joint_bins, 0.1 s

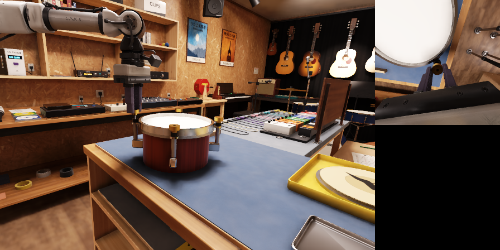R joints -67 111 85 105 -112 -89 -153, 705 88 163, 0 -1 -100, -92 -40 0, 26. Torso joints 585. Base. Camera 394 -430 263, 70 67 -24, 70 -71 5

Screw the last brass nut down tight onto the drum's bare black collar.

129 128 128 127 128 128 128 2 128 128 128 128
